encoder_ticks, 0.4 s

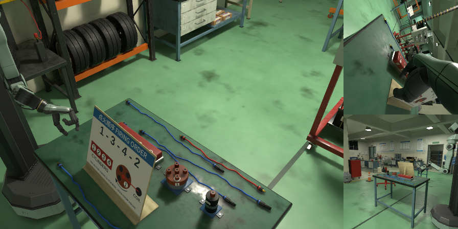R joints 43 -2 116 40 -78 -90, 521 -225 931, 44 -35 -83, 74 67 11, 21, tips 20 28 148, 20 84 150, 8 53 90, -13 48 80. Torso joints 704. Base. Camera 1251 -1154 1920, -18 75 -64, 98 22 -1
2533,2030,3370,2501,1162,1024,21,20,28,148,20,84,150,8,53,90,-13,48,80,704,0,0,2048

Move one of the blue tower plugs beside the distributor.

2690,2102,3241,2598,1031,743,21,20,28,148,19,84,150,8,52,90,-13,48,80,704,0,0,2048
